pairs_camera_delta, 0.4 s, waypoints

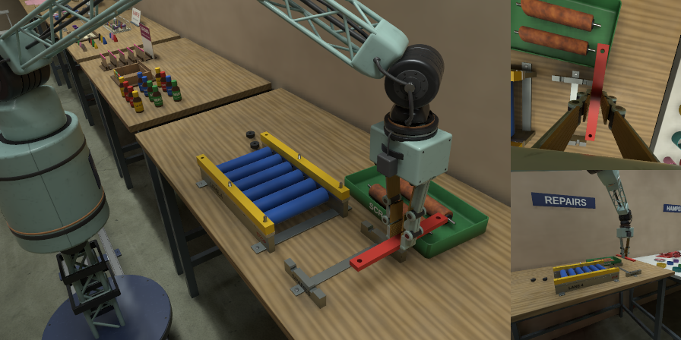R 300 130 887, 11 84 53, 49 41 -77, 25. Base. Camera 715, -10 -84 -54

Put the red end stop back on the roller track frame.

position x=-113 y=-63 z=+66 rotation rx=+0.5 ry=-0.6 rz=+0.9 grip=-24 | base forward=+0 left=+0 turn_left=+0.0
